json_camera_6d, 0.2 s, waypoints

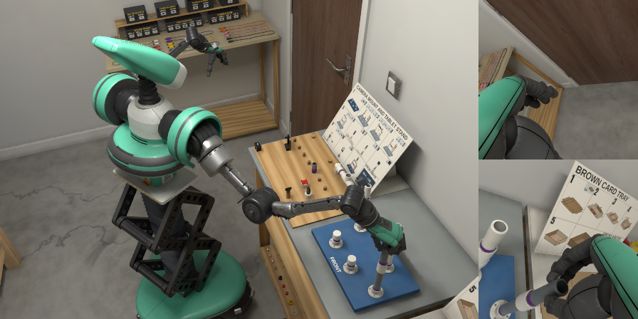R 419 254 1250, 10 76 64, 96 9 -26, 13, tips 15 33 124, 24 60 125, 6 62 125, -10 43 56, -22 42 51. L -98 -410 1964, 7 75 66, -63 55 -55, 96, tips 15 12 123, 21 -106 124, 4 -106 125, -12 -107 122, -28 -104 102. Base. Camera 1298, -7 -75 -66
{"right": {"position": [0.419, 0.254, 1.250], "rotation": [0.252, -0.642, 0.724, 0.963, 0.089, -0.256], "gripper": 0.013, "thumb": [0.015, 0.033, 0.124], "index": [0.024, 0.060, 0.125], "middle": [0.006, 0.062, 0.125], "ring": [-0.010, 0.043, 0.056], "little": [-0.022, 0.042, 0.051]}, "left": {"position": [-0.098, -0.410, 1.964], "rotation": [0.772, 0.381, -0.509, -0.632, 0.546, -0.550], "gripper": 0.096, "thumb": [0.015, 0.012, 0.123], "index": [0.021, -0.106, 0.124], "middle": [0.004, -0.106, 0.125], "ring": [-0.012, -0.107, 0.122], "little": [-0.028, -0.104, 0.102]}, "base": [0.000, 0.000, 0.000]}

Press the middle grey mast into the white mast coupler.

{"right": {"position": [0.419, 0.254, 1.250], "rotation": [0.252, -0.642, 0.725, 0.963, 0.089, -0.256], "gripper": 0.000, "thumb": [0.016, 0.044, 0.121], "index": [0.023, 0.055, 0.124], "middle": [0.006, 0.055, 0.122], "ring": [-0.010, 0.043, 0.056], "little": [-0.022, 0.041, 0.051]}, "left": {"position": [-0.098, -0.410, 1.964], "rotation": [0.772, 0.380, -0.510, -0.632, 0.546, -0.550], "gripper": 0.096, "thumb": [0.015, 0.012, 0.123], "index": [0.021, -0.106, 0.124], "middle": [0.004, -0.106, 0.125], "ring": [-0.013, -0.107, 0.122], "little": [-0.028, -0.104, 0.102]}, "base": [0.000, 0.000, 0.000]}
